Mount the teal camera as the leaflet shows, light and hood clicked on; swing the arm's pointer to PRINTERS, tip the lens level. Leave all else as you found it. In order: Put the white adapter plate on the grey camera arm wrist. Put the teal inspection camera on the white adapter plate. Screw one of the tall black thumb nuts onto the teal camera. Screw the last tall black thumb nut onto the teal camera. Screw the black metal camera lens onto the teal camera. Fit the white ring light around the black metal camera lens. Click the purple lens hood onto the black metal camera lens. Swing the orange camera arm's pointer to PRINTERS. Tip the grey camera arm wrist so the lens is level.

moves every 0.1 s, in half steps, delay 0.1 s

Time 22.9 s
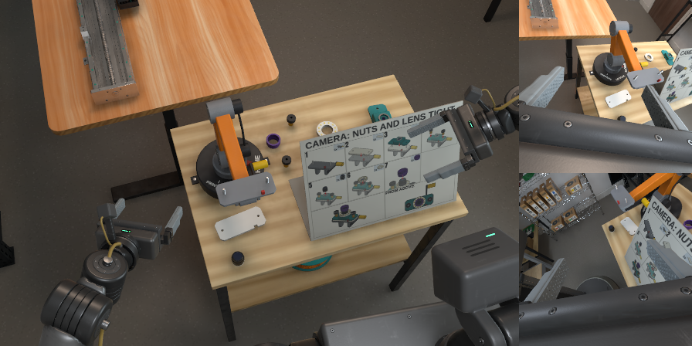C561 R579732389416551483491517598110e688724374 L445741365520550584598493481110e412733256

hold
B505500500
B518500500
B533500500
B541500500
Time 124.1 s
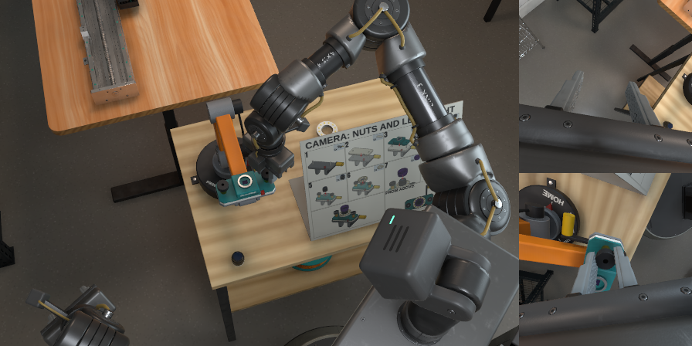C561 R503767397500600500563500422024e552676428 L412741316454577544569500572060e430672228

R500500497500622500500e499508504
R499500499500604500500
R499500499500580500500
R500500500500546500500
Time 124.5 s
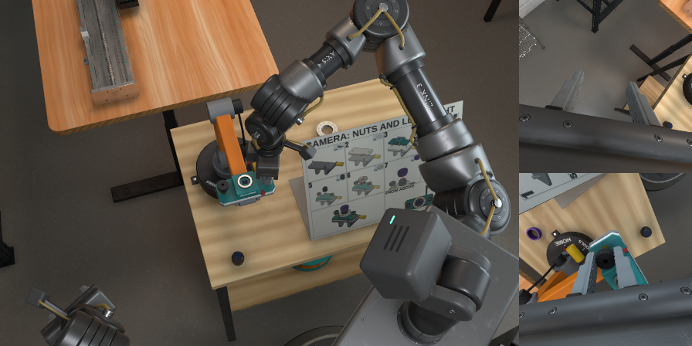C561 R503767396500600500487500401024e552677428 L412741316454577544569500572060e430672228

R500500500500518500500
hold
hold
R500500500500490500513
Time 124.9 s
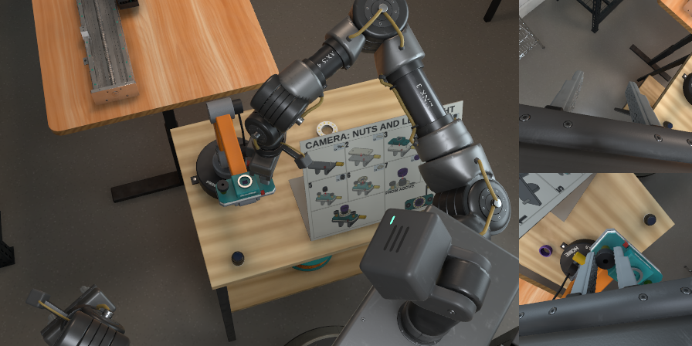C561 R503767396500600500467500406024e552678429 L412741316454577544569500572060e430672228

R500500500500474500500
R500500500500436500500
R500500500500402500500e500488494
R500500500500382500500
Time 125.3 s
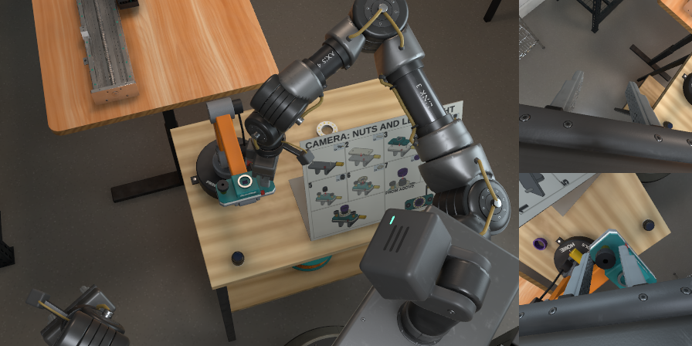C561 R503767396500600500487500401037e552678429 L412741316454577544569500572060e430672228

R500500500500376500500
R500500500500374500500e499488493
R500500500500374500500
R500498500500374500500
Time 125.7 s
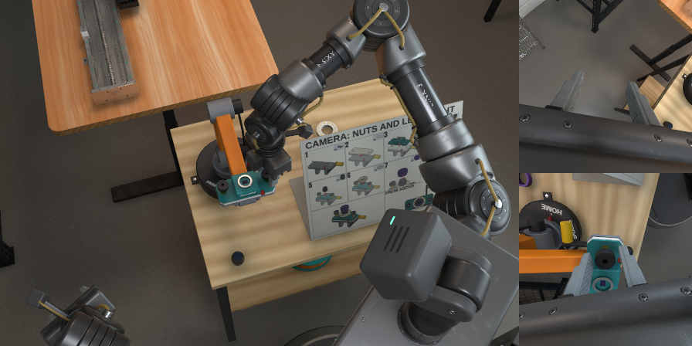C561 R503767396500600499564500423037e552676428 L412741316454577544569500572060e430672228

R500498500500376500500
R499498501501376501500e500484492
R499500501501374501500
R500500500500374500500
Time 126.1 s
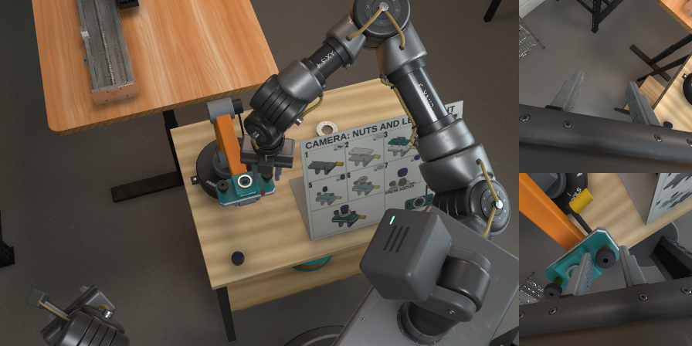C561 R503767396500600500600500499037e552674426 L412741316454577544569500572060e430672228

R500500500500374500500
R500500500500374500500e497488492
R500500500500376500500
R500500497500374500500
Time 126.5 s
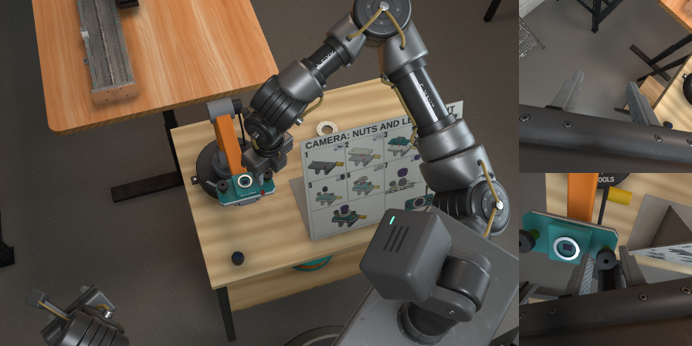C561 R503767397500600500566500575037e551672425 L412741316454577544569500572060e430672228

R501500499500374500500e500488492
R500500500500376500500
R500498500500376500500
R501500499500374500500
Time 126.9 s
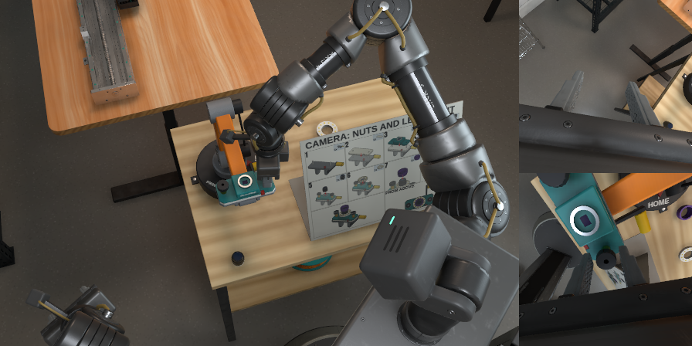C561 R503767396500600500486500599037e551669424 L412741316454577544569500572060e430672228

R501500499500376500500e500486492
R501500499500374500500
R500498500500374500500
R501500499500374500500e500488492
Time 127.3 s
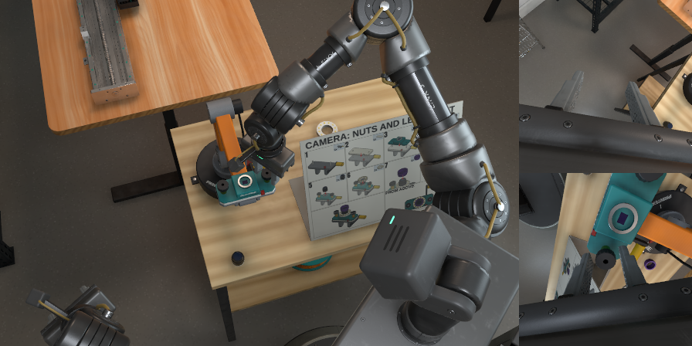C561 R503767396500600500416500554037e551667422 L412741316454577544569500572060e430672228

R501500501500380500500
R501500501500396500500
R501498501500422500463
R500500500500464500500
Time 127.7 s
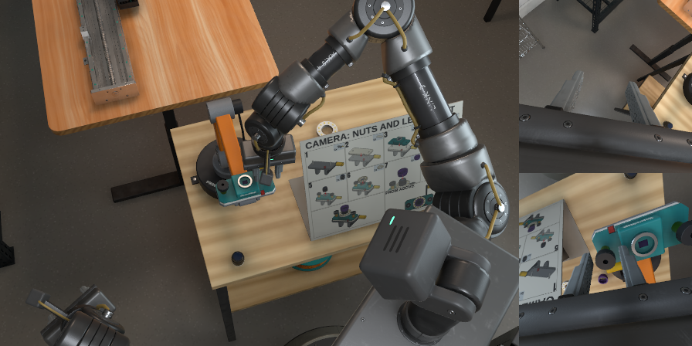C561 R503767396500600500403500476037e551665421 L412741316454577544569500572060e430672228

R500500500500506500500
R500500500500558500500
R500500500500600500500e497506503
R500500500500622500500
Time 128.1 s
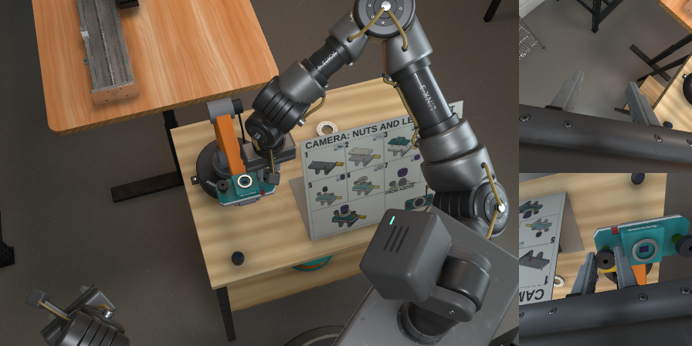C561 R503767396500600500403500474025e551666421 L412741316454577544569500572060e430672228

R500500500500626500500
R500500500500624500500e499510504
R500500500500626500500
R500500500500626500500
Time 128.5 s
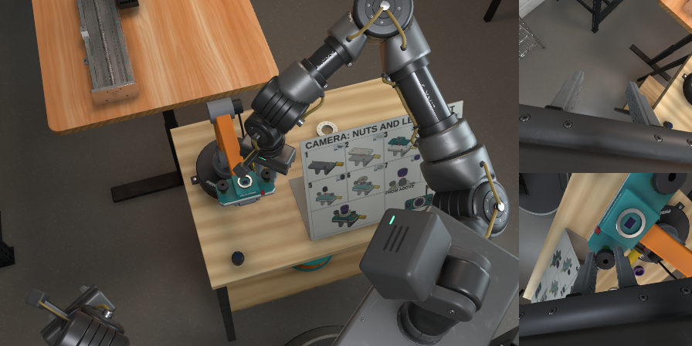C561 R503767396500600500416499555025e551667423 L412741316454577544569500572060e430672228

R500500500500626500500e499512507
R500500500500626500500
R500500500500626500500e500508506
R500500500500624500500
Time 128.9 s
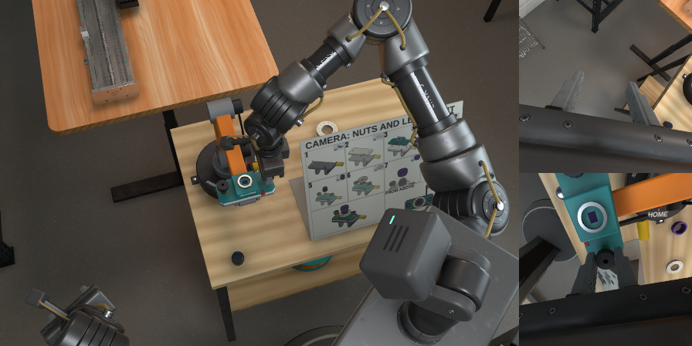C561 R503767396500600501488499599025e551670424 L412741316454577544569500572060e430672228

R501500499500624500500
R501500499500626500500e500508506
R501500499500626500500
R501500499500624500500
